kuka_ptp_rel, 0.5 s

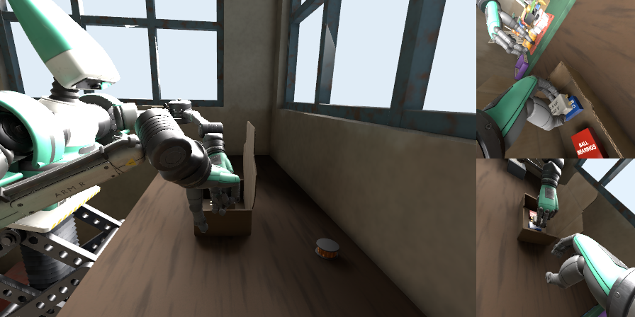R joints 39 72 -9 107 108 -74 -38, 495 -292 135, 7 15 -99, 49 85 17, 40, tips 15 19 124, 23 74 125, 6 75 125, -10 40 66, -21 39 60. L joints 110 27 -99 98 -83 44 153, 517 -75 66, 25 -1 -97, 3 100 0, 35, tips 15 -18 124, 23 -69 125, 6 -68 126, -10 -43 56, -22 -42 51. Torso joints 161. Base. Camera 509 -704 360, 8 96 -25, 100 -8 2

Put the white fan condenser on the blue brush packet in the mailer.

R: PTP_REL {A1 0.14, A2 -0.09, A3 -0.12, A4 -0.06, A5 -0.08, A6 -0.05, A7 0.02}
R: GRIP(40.8)
L: PTP_REL {A1 -1.53, A2 -0.15, A3 -1.01, A4 -0.35, A5 -1.41, A6 -1.49, A7 -0.16}
L: GRIP(20.3)
